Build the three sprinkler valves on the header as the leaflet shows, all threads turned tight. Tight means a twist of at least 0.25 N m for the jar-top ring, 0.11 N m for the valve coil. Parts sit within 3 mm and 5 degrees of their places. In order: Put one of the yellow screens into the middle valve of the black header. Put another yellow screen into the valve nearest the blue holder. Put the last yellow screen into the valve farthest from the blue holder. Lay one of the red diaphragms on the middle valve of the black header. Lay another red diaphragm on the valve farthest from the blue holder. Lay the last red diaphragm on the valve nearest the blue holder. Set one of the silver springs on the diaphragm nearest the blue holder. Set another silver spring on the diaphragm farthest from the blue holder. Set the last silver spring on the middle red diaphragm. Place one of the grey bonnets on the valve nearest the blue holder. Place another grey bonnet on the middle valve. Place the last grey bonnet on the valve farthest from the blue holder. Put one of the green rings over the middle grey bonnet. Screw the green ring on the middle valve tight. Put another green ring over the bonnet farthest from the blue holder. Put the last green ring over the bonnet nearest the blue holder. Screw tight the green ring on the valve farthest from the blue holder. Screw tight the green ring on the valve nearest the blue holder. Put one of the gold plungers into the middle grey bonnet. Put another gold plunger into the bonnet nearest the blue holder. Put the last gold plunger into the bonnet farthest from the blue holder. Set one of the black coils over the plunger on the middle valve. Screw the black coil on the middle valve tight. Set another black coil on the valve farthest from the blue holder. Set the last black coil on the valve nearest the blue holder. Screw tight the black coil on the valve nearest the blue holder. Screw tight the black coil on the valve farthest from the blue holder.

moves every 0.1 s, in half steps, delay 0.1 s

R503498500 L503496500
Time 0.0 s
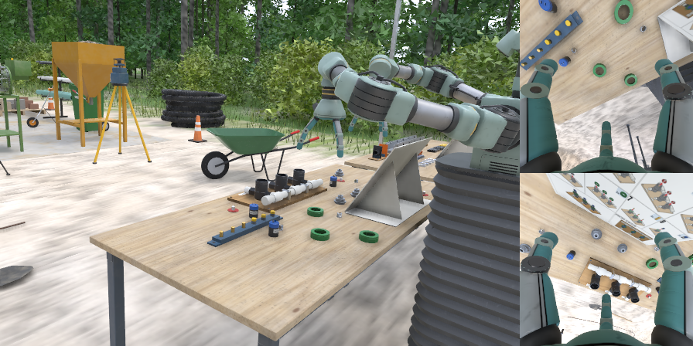C514 R610551647500600500435500424142t500418647i571541647m429541647e677500669 L552556560500600500565500576142t500582647i571459647m429459647e565513493

E508499
E530495
E561490
E595485
L504498500 E624480
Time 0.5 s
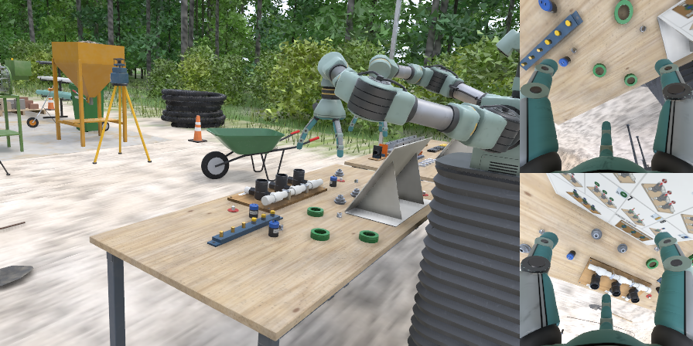C514 R610551647500600500435500424142t500418647i571541647m429541647e677500669 L552556560500600500565500576142t500582647i571459647m429459647e565513493

E645477
E655475
E653475
E640477
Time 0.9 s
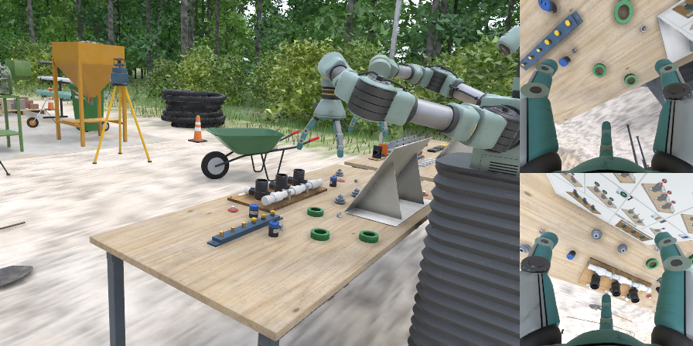C514 R610551647500600500435500424142t500418647i571541647m429541647e677500669 L552556560500600500565500576142t500582647i571459647m429459647e565513493

E616481
E584487
R504498500
hold
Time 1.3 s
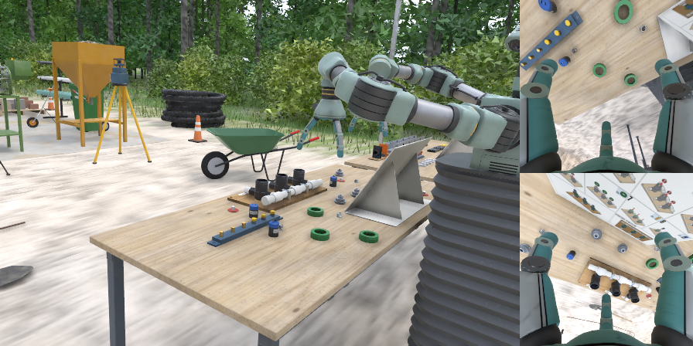C514 R610551647500600500435500424142t500418647i571541647m429541647e677500669 L552556560500600500565500576142t500582647i571459647m429459647e565513493

hold
hold
hold
hold
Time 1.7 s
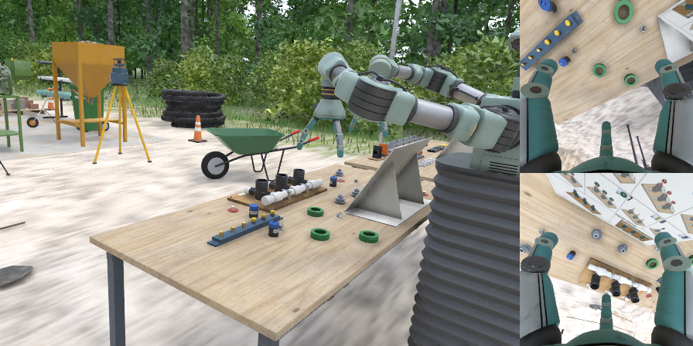C514 R610551647500600500435500424142t500418647i571541647m429541647e677500669 L552556560500600500565500576142t500582647i571459647m429459647e565513493

hold
R503488499t500506500i495497500m505497500
R503478499t500512500i490494500m510494500
R503472499t500511500i490494500m510494500
R504472501t500509499i491495499m509495499
R504480501t500506500i491495500m509495500
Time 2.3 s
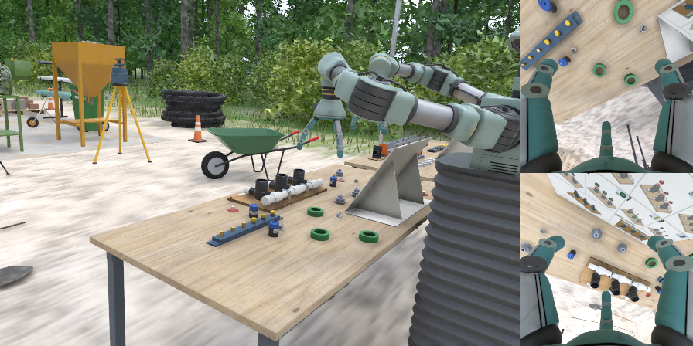C514 R610549647500600500435500424126t500429647i561535647m439535647e677498668 L552556560500600500565500576142t500582647i571459647m429459647e565513493

Rt500505500i490495500m510495500
Rt500506500i490494500m510494500
Rt500507500i490494500m510494500
Rt500508500i490494500m510494500
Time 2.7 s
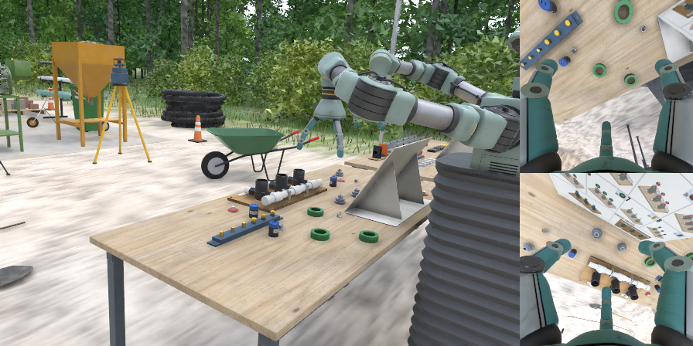C514 R610546647500600500435500424103t500437647i550529647m450529647e677497668 L552556560500600500565500576142t500582647i571459647m429459647e565513493

Rt500508500i490494500m510494500
Rt500508500i490494500m510494500
R506496499t500508500i490494500m510494500
R507496500t500508500i489494500m511494500
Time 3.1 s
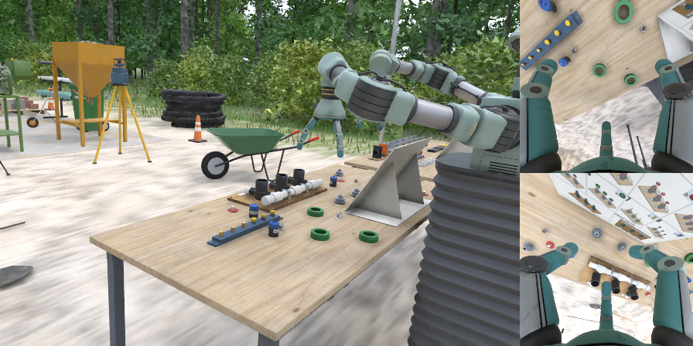C514 R610546647500600500435500424077t500447647i538522647m462522647e677497668 L552556560500600500565500576142t500582647i571459647m429459647e565513493

Rt500511500i489494500m511494500
Rt500512500i489494500m511494500
Rt500512500i489494500m511494500
Rt500512500i495497500m505497500
